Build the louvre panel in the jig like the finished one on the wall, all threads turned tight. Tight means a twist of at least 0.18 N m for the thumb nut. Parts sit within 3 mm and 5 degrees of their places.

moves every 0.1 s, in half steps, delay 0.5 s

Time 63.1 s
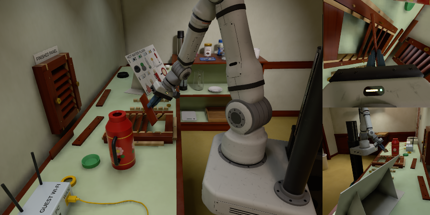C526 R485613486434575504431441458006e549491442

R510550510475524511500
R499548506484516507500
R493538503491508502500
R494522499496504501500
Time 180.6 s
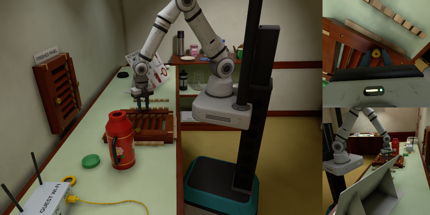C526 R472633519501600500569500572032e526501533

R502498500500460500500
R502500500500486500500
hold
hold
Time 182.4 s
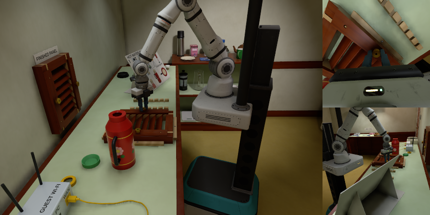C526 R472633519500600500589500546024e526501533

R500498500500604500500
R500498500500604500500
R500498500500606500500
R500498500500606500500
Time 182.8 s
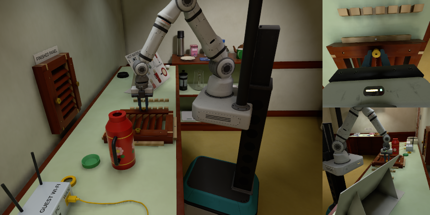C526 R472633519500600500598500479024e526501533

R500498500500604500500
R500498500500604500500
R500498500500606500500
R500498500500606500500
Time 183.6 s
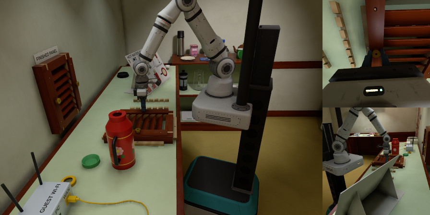C526 R472633519500600500471500404024e526501534

R500498502500606500500
R500498502500604500500
R500498502500604500500
R500498502500606500500
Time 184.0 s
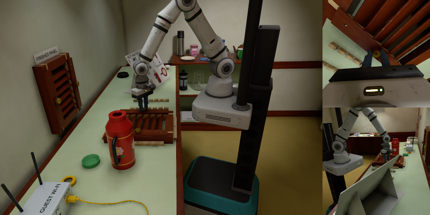C526 R472633519500600500418500443024e526501534

R500498502500606500500
R500498502500602500510
R502498502500588500509
R502498502500568500500
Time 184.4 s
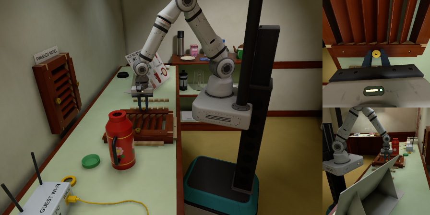C526 R472633519500600500401500517024e526501533

R502498500500524498500
R500500498500476498500
R500500500500432500500
R500500500500402500500
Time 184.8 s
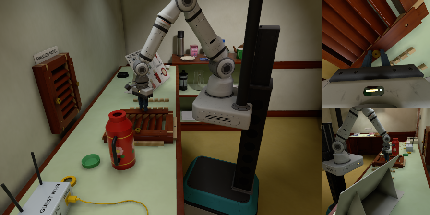C526 R472633519500600500438500578031e526501533

R500500500500390500500
R500500500500388500500
R500500500500388500500
R500498500500388500500
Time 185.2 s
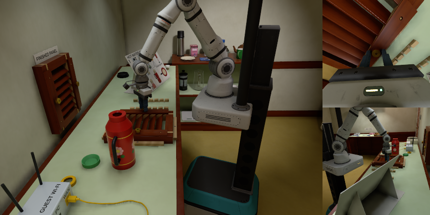C526 R472633519500600500424500564033e526501533

R500500500500388500500
R500500500500388500500
R500500500500388500500
R500500500500388500500
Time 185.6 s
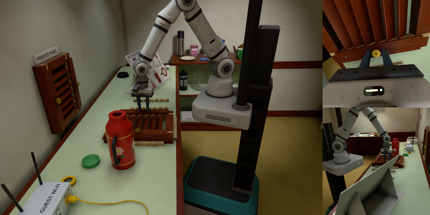C526 R472633519500600500400500498033e526501533

R500500500500390500500
R500498500500390500500
R500498500500388500500
R500500500500388500500
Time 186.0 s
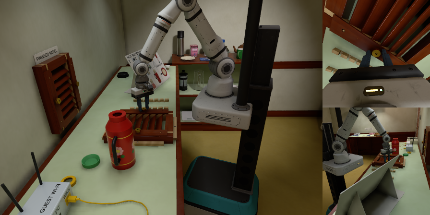C526 R472633519499600500442500418033e526501533

R500500500500388500500
R500500500500388500500
R502500500500388500500
R502500500502392500467
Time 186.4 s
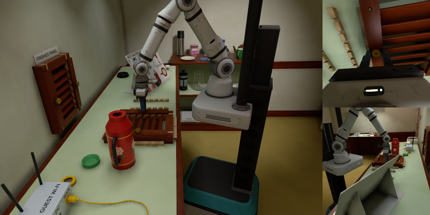C526 R472633519499600500511500401033e527501534

R500500500502408500500
R500498500500428500500
R500498500500458500500
hold
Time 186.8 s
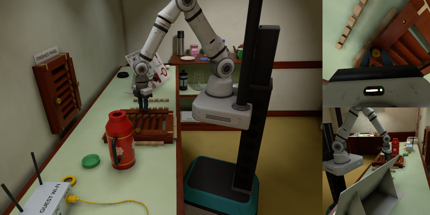C526 R472633519500600499580500441033e526501534

hold
hold
hold
hold
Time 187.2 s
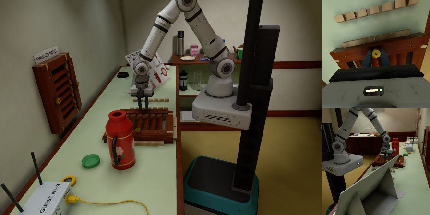C526 R472633519500600500600500491024e526501534

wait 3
R500498500500518500500
R500498500500538500500
R500498500500560500500
R500496500500578500500
R500496500500588500500
R500496500500590500500
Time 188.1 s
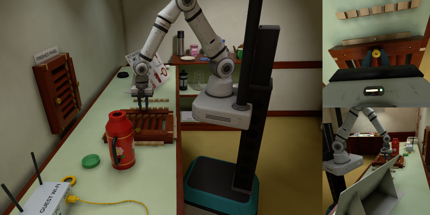C526 R472633519500600500599500485024e526501533

R500496500500590500500
R500496500500590500500
R500496500500588500500
R500496500500588500500
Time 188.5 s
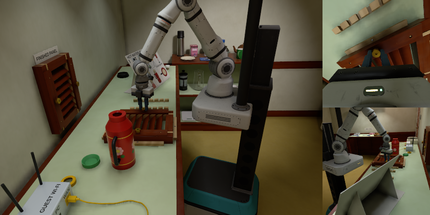C526 R472633519500600500578500437024e526501533

R500496500500590500500
R500496500500590500500
R500496502500588500500
R500496502500588500500
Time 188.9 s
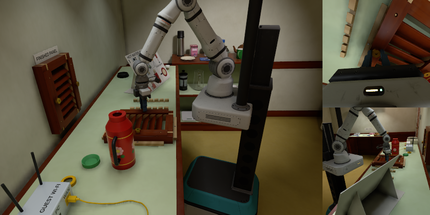C526 R472633519500600500523500403024e526501533

R500496502500590500500
R500496502500590500500
R500496502500590500500
R500496502500590500500
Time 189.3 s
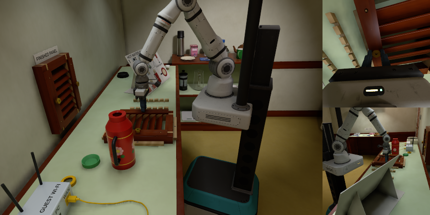C526 R472633519500600500466500406024e526501533

R500496500502588500500
R500496500502588500500
R500496500500590500500
R500500500500474500500 B500500500
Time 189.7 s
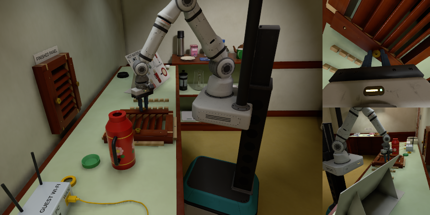C526 R472633519500600500411500454024e526501534

hold
hold
hold
hold
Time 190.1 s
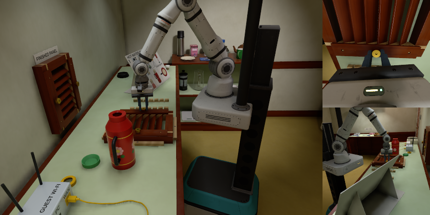C526 R472633519500600500401500517025e526501533

R500500500500508500500
R500500500500516500500
R500500500500522500500
R500500500500522500500
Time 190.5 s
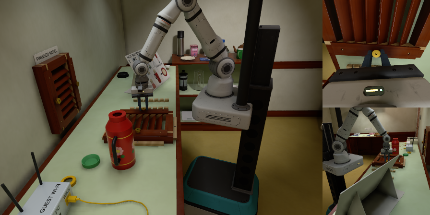C526 R472633519500600501400500490024e526501533

R500500500500516500500
hold
hold
hold
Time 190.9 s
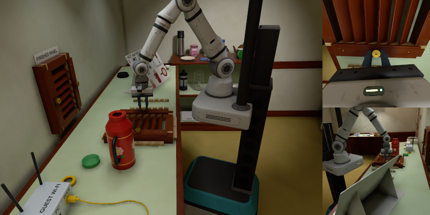C526 R472633519500600501400500499024e526501533

hold
hold
R500502500
hold
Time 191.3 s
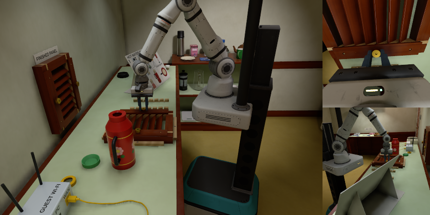C526 R472633519500600501400500505024e526501533

hold
R500500500500500500500
hold
hold
hold
R500500500500500500518
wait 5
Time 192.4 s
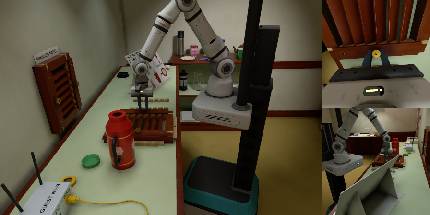C526 R472633519500600501400500505024e526501533

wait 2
R500478500
R502456500500502500528
R508434500
R515420499
R525414499
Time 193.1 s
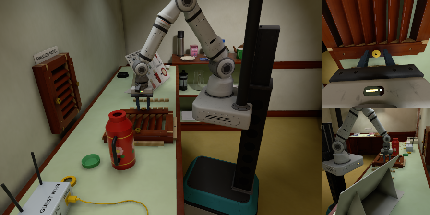C526 R472633519500600501400500505042e526501533

R537418499
R541426498
R542434496
R531450498
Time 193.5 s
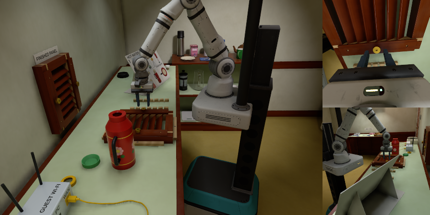C526 R473622519500600501400500506051e536495536

R520466500
R508484500
hold
hold
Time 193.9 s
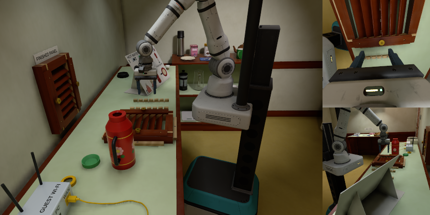C526 R481605519500600501400500506070e552488539

R500500500
hold
hold
hold
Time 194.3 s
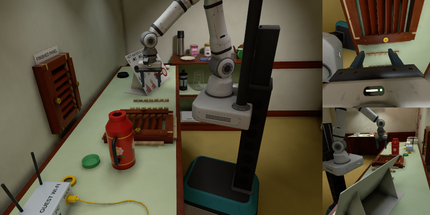C526 R484599519500600501400500506070e556487540

hold
hold
hold
hold
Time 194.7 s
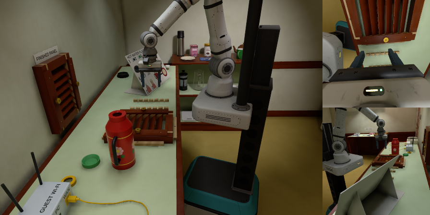C526 R484599519500600501400500506070e556487540

hold
hold
hold
hold
